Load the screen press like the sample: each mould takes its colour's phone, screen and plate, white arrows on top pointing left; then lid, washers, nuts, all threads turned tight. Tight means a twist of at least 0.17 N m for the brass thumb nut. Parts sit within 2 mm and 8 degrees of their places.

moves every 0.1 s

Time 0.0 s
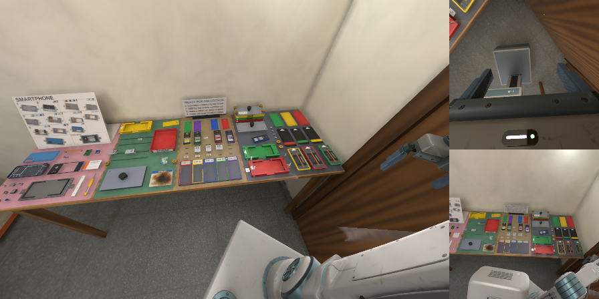C550 R636597306500600500588500452110e567521254 E529550

hold
B500500501
B501500505
B503500510
B504500516
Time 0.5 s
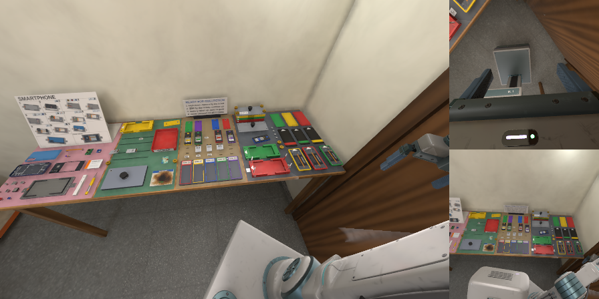C550 R636597306500600500588500452110e567521255 E529550

B505500521
B506500526
B507500531
R500500501 B508500535
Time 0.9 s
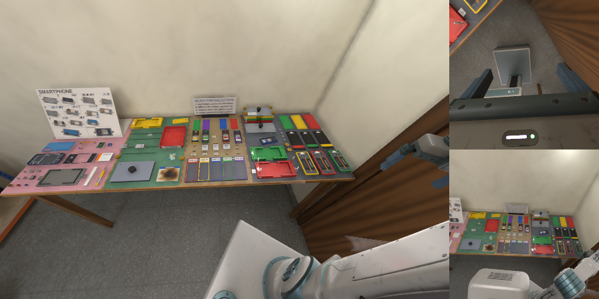C550 R636597306500600500588500452110e567521254 E529550

B509500540
B511500544
B512501548
B513501552
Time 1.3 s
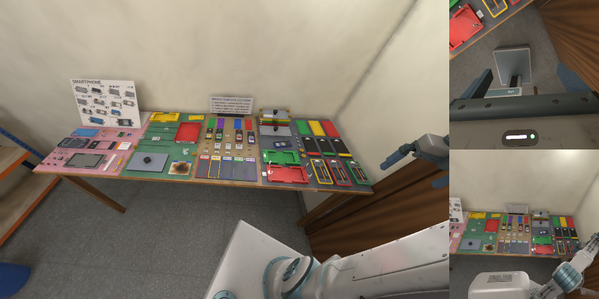C550 R636597306500600500588500452110e567521255 E529550

R499500500 B513501556
B514501560
B515501564
R500500501 B516501567
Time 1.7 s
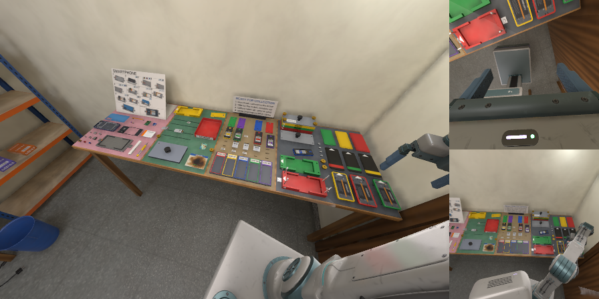C550 R635597306500600500588500452110e567521254 E529550

B517501570
B518501573
B519501576
B519502579
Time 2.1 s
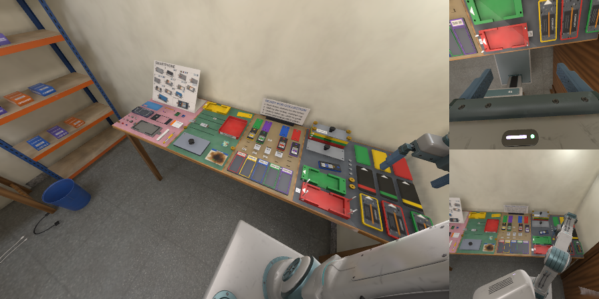C550 R635597306500600500588500452110e567521254 E529550

B519502581
B520502583
B520502583
B520502585
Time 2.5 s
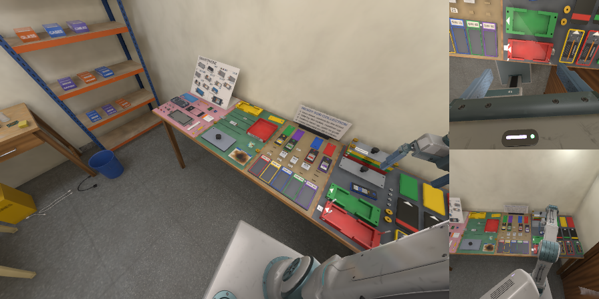C550 R635597306500600500588500452110e567521254 E529550

B521502586
B521502586
R500500501 B521502587
B521502587
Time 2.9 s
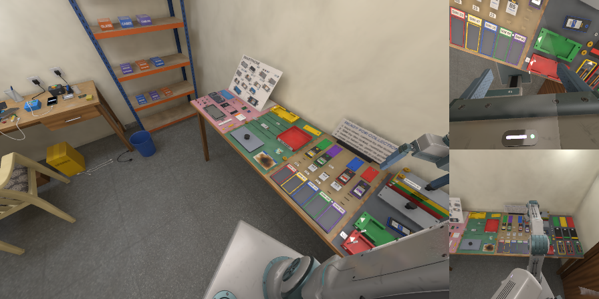C550 R635597306500600499588500452110e567521254 E529550

B521502587
B521502586
B521502586
B521502585
